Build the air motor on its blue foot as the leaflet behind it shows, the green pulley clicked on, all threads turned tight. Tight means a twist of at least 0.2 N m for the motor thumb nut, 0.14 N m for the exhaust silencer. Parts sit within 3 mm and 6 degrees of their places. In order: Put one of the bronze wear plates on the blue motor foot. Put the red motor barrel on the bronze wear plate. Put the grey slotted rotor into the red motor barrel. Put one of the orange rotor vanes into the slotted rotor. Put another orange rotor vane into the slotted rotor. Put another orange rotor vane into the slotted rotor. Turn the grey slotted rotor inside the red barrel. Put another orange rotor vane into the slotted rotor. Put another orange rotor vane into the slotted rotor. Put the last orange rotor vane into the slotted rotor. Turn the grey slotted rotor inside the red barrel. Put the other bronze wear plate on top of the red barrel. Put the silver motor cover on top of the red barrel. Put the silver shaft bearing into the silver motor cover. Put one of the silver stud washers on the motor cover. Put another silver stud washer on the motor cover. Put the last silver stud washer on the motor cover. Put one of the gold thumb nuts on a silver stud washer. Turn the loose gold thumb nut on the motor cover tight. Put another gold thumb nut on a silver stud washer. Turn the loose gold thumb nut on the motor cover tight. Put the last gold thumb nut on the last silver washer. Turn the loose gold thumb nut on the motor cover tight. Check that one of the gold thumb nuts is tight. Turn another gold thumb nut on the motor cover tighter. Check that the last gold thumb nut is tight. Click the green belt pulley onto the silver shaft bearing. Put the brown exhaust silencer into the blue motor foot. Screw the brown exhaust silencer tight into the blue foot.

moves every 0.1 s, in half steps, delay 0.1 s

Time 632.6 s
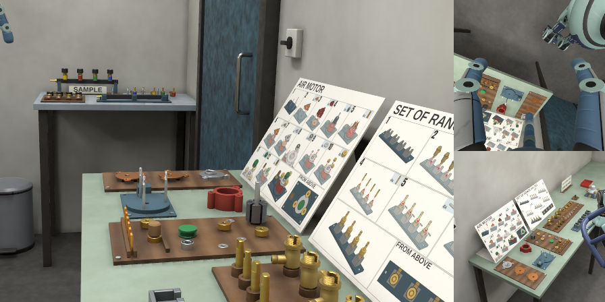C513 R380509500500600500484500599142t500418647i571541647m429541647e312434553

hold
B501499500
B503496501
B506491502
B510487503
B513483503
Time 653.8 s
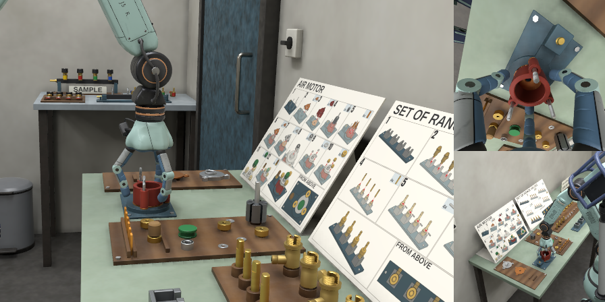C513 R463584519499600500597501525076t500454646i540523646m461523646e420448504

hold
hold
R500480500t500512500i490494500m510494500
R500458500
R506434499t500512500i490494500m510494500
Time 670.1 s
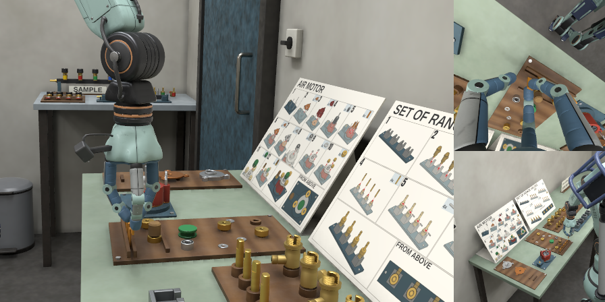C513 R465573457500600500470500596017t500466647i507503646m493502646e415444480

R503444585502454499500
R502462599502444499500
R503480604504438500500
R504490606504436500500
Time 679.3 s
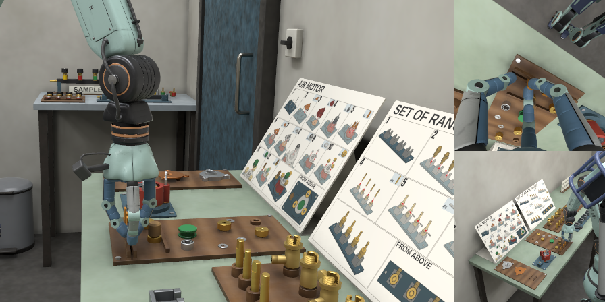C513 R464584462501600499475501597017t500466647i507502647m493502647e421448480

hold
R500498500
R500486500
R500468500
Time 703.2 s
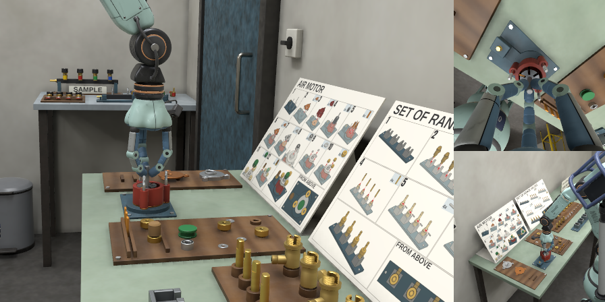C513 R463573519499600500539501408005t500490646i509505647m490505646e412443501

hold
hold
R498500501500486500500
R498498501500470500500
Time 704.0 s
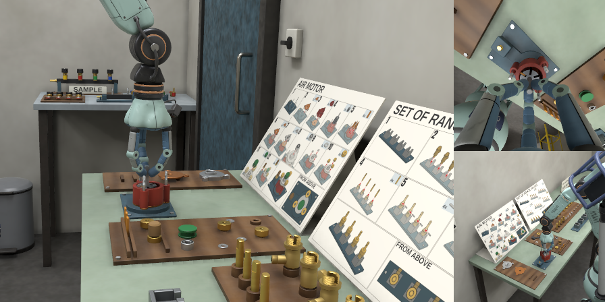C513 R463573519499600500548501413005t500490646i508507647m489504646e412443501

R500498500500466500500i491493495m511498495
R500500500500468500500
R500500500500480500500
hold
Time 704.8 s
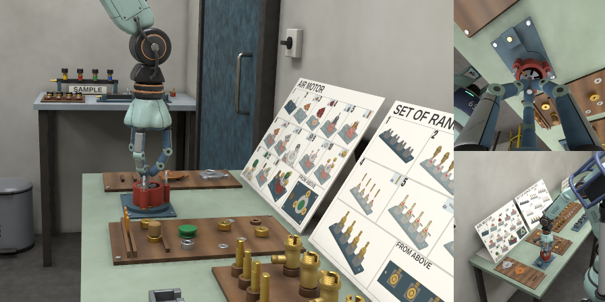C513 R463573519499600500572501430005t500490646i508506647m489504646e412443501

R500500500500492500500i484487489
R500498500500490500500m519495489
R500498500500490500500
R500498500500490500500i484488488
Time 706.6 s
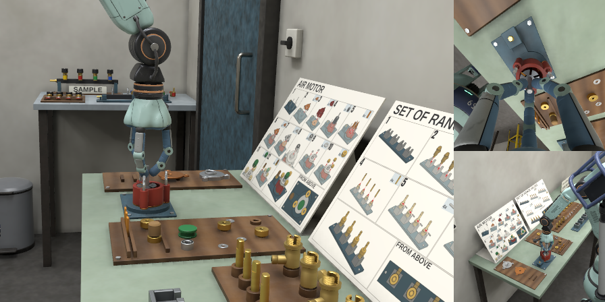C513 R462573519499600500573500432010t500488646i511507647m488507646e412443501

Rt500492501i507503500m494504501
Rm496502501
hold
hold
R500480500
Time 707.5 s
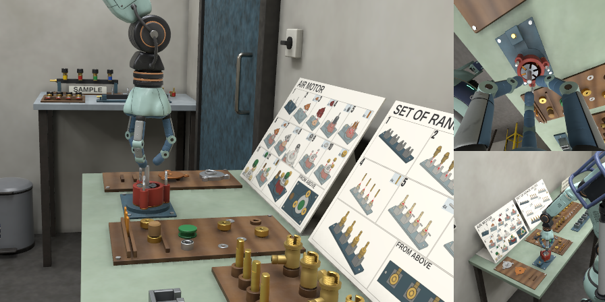C513 R462566517499600500576500436026t500479647i518510647m482510647e406440499

R498486428498408501500
R497496429498394501500
R496500437500390500500
R499502444499392498500
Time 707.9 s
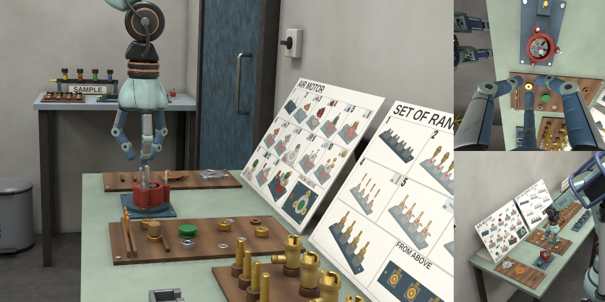C513 R462562503499600500600501492026t500479647i518510647m482510647e401438494

R498504447499392498500
R498508447498392501500
R498512447498390501500
R497516445500392500500
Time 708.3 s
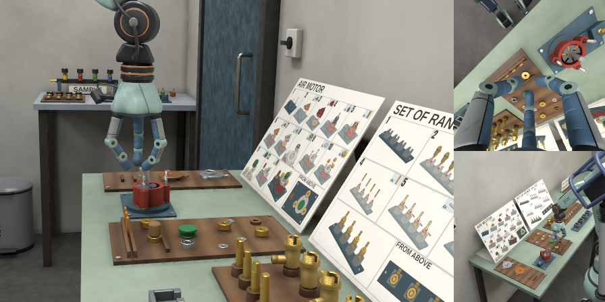C513 R461563491500600500575500566026t500479647i518510647m482510647e401438492

R497524445500394500500
R497540445499398498500
R497554450499408498500
R498554466498436501500
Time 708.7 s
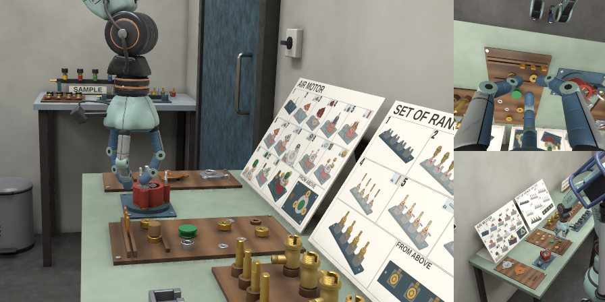C513 R461569479500600500505500600026t500479647i518510647m482510647e406440489

R500544484498468501500
R500524496499488498500
R500508500
hold
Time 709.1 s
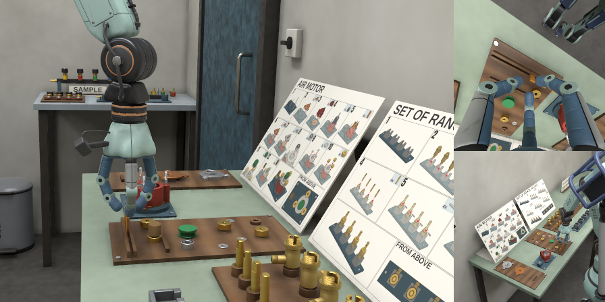C513 R461578475500600500474500597026t500479647i518510647m482510647e414443486

hold
Rt500490500i494497500m506497500
hold
Rt500490500
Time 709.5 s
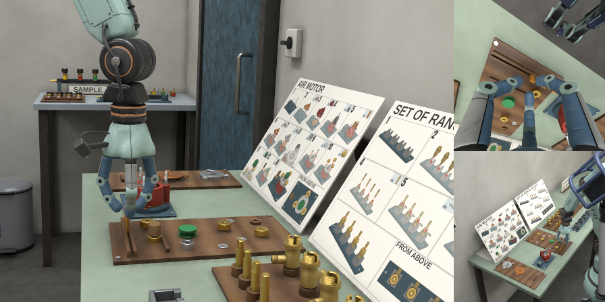C513 R461578475500600500474500597026t500477647i517510647m483510647e414443486

Rt500488500
Rt500489500
hold
hold
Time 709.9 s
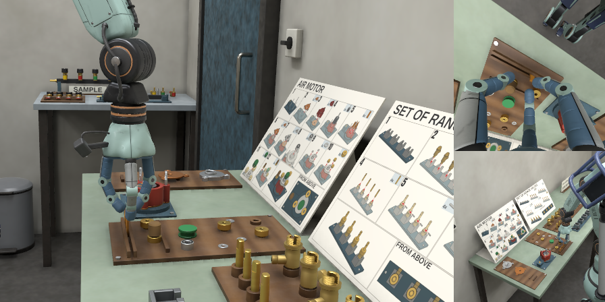C513 R461578475500600500474500597029t500462647i512507647m488507647e414443486

hold
hold
R498514501
R497526502498500501500
R499528503
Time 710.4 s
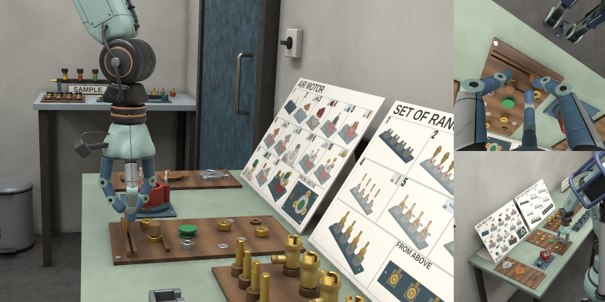C513 R460579475501600500474500597031t500459647i512507647m488507647e415444486

R501524502
R500514500
hold
hold
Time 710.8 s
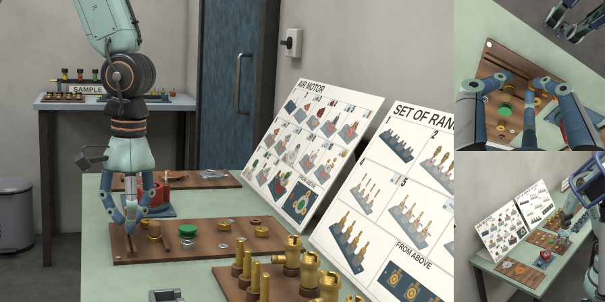C513 R460584475500600499474501597031t500459647i512507647m488507647e419446486

Ri493496499m507496499
hold
hold
Ri495497498m505498498
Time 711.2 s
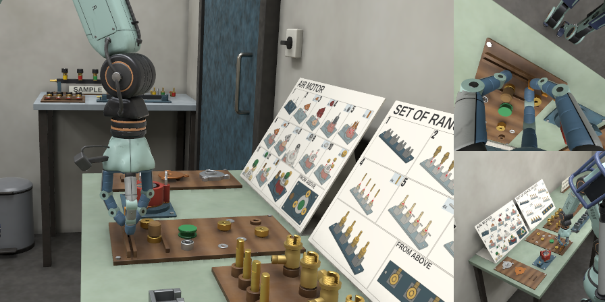C513 R460584475500600499474501597024t500459647i508504647m492504647e419446486

Ri493497497m507497497
Ri490497495m509497496
Ri488497494m511497495
Ri486498493m512498494
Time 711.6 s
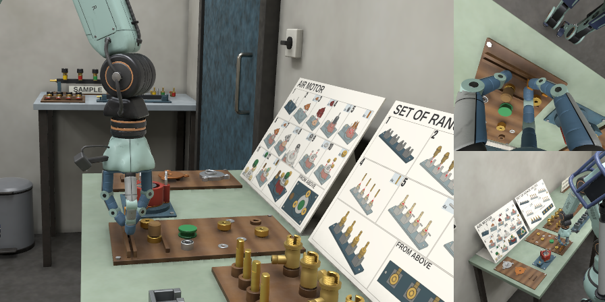C513 R460584475500600499474501597022t500459647i508502646m493502646e419446486

Ri485499492m514499493
hold
hold
R500486500
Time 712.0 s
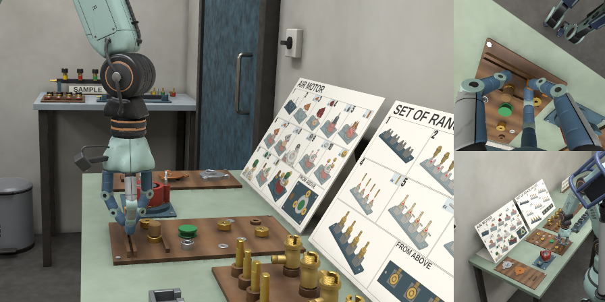C513 R460584475500600499474501597022t500459647i507502646m493502646e419446486

R500466500
R501442502500494500500
R501422506503482501500
R503406520504458502500
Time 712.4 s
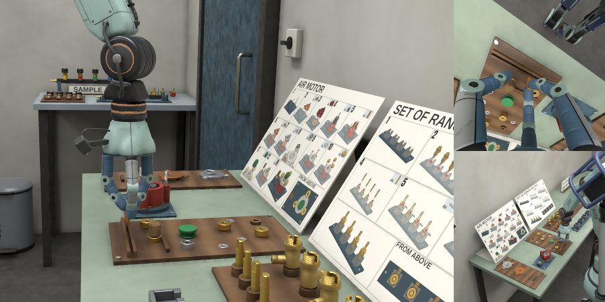C513 R460575475500600499471501596022t500459647i507502646m493502646e413443487

R505402535504436502500
R510416555507416503500
R514432576508402505500
R517460593506400506500
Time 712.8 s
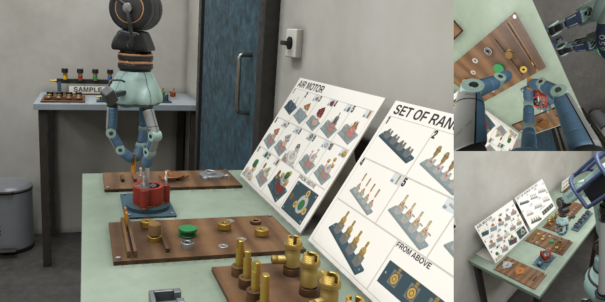C513 R462555485498600502427497568022t500459647i507502646m493502646e398437490

R517480604506400506500
R519496611506410506500
R519504611504426507500
R515510597501450506500
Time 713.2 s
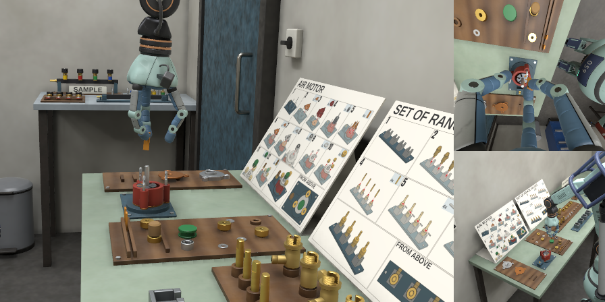C513 R465551507492600502400491505022t500459647i507502646m493502646e400438494

R512516573502472503500
R507532538
R502548515502498499500
R501562502
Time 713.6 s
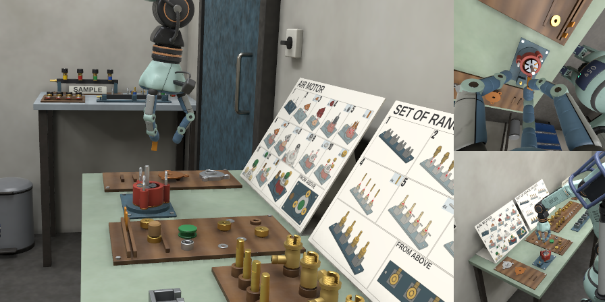C513 R467556520489599500402489486022t500459647i507502646m493502646e407441499

R500566500
R500560500
R500546500
R499524498
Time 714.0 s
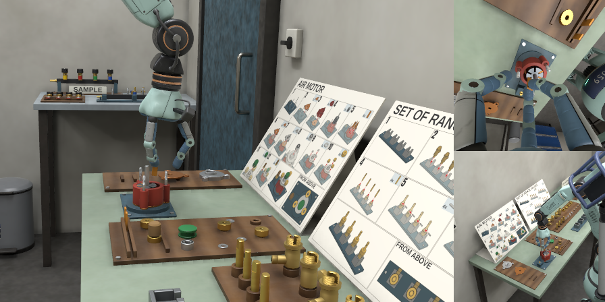C513 R467569520489599500402489486022t500459647i507502646m493502646e415445501

hold
R500500500
hold
hold
R500504500499502498500
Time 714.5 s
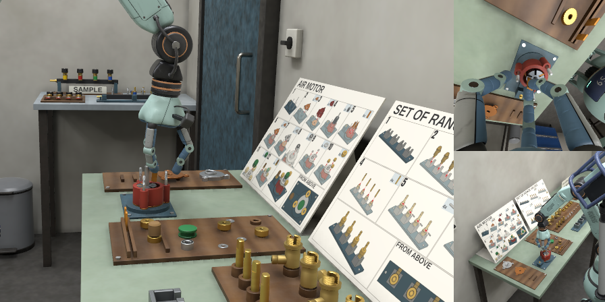C513 R467571520489599500402490486022t500459647i507502646m493502646e417446502

R501510497498504497500
hold
hold
hold
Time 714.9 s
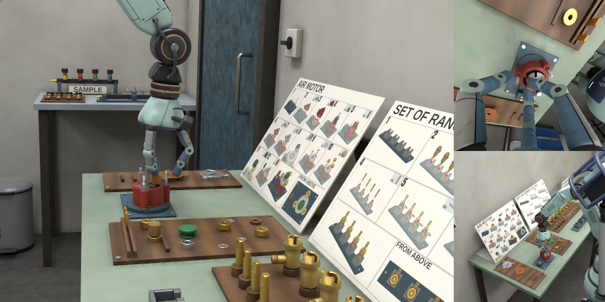C513 R467572520491600500401491488022t500459647i507502646m493502646e417446502

R498502501
R499504503
R501506502
R500508500
hold
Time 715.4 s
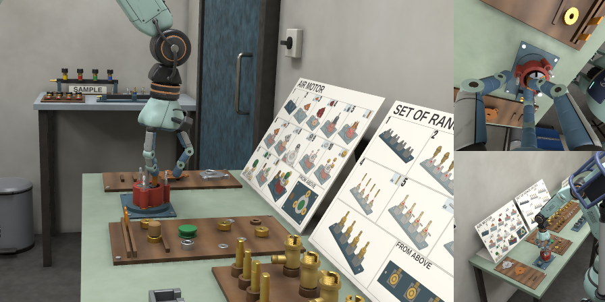C513 R467573520491600500401491488022t500459647i507502646m493502646e418447502

hold
hold
R500508500
R500516500
R500518500
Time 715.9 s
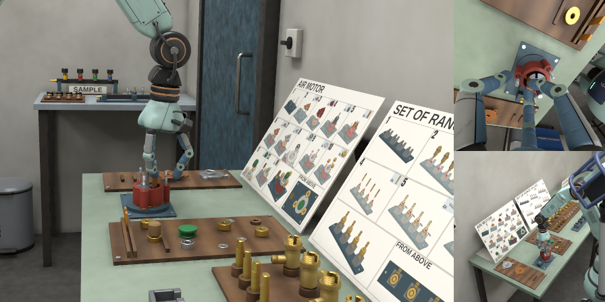C513 R467574520491600500401491488022t500459647i507502646m493502646e419447503

R500516500
R500510500
R500504500
hold
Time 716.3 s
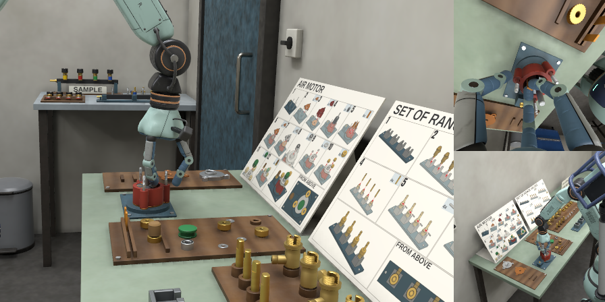C513 R467578520491600500401491488022t500459647i507502646m493502646e421449503

hold
Ri506503500m494503500
hold
Ri506503500m494503500
Ri505503500m495503500
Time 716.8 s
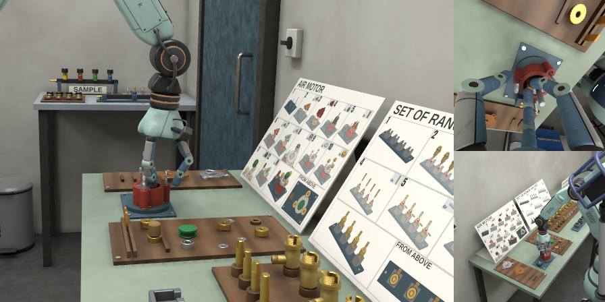C513 R467578520491600500401491488028t500459647i511505646m489504646e421449503

Ri501502501m499502501
Ri499501501m501501501
Ri497501502
Ri497501501
Ri499500500
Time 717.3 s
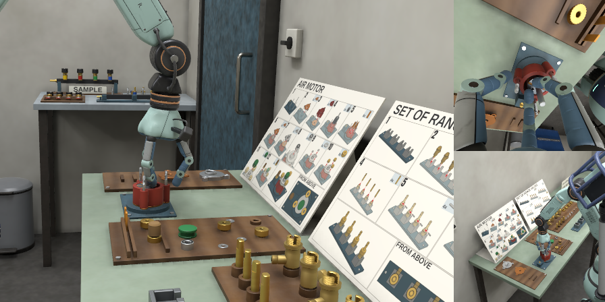C513 R467578520491600500401491488031t500458647i512507647m487507647e421449503

Rm501500500
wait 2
R500482500
R500462500
R500444500
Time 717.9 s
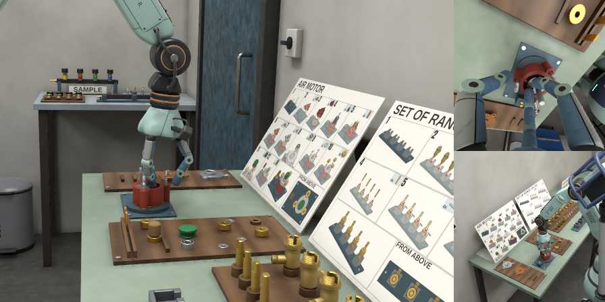C513 R467576520491600500401491488030t500458647i511507647m488507647e420448503

R500434496500502500500
R494442475502512499500
R489460451502528499500
R486478427499554498500
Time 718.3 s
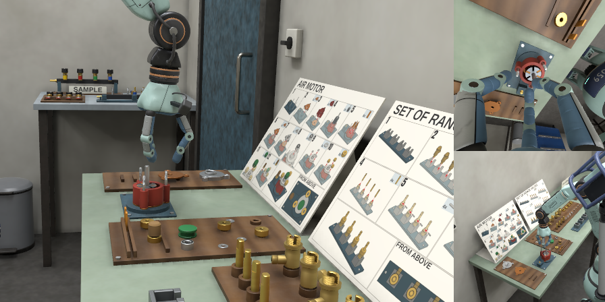C513 R467564518492600500401492491030t500458647i511507647m488507647e411443499

R482490413498578497500
R480500414497590495500
R480508418495594496500
R482522422493596497500
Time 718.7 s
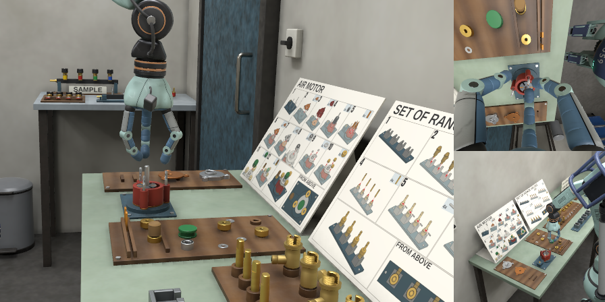C513 R463561500496600504410495543030t500458647i511507647m488507647e403439493

R483536426493594497500
R486554438493580497500
R490566452494564499500
R495558473496538500500
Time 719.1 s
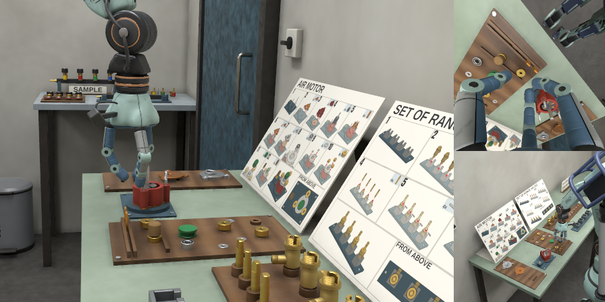C513 R460568485500600502457499590030t500458647i511507647m488507647e405439490

R498540489497516499500
R499522498
hold
hold
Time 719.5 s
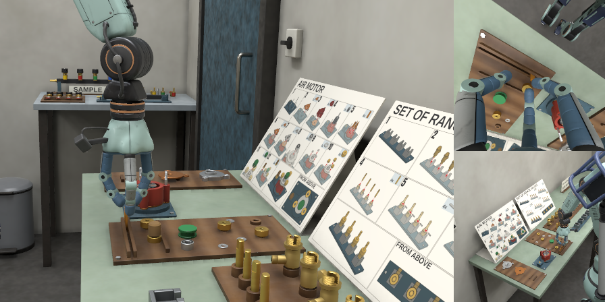C513 R459578481501600500474500597030t500458647i511507647m488507647e412442489

R500498500500500500500
R498502501
R499514503
R498526504
R499528503
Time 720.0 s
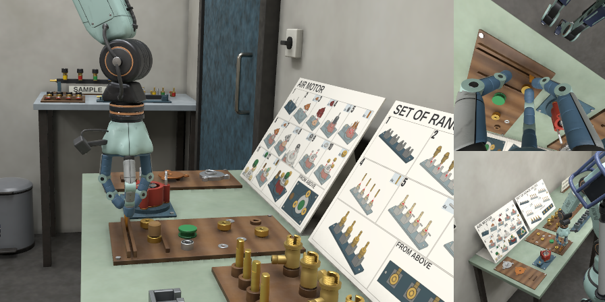C513 R459579481501600500474500597030t500458647i511507647m488507647e413443489

R500524500
R500514500
hold
hold
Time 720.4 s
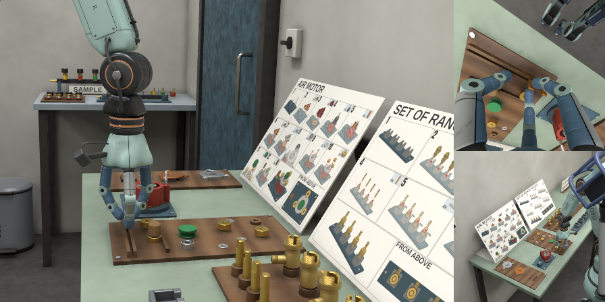C513 R459584482500600500474500597030t500458647i511507647m488507647e418445489

hold
Ri494496499m506497499
hold
hold
Ri495497498m505497498
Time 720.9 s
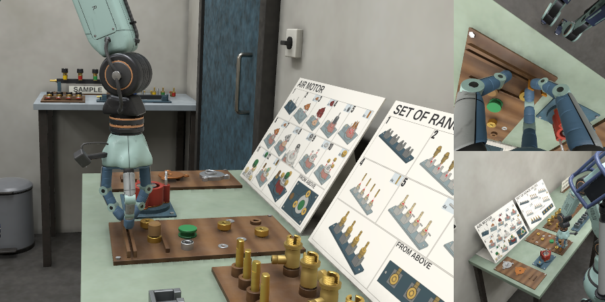C513 R459584482501600500474500597025t500458647i508505647m491505647e418445489

Ri493497496m508497496
Ri491497495m511496495
Ri490498495m513497494
Ri489500494m514498493
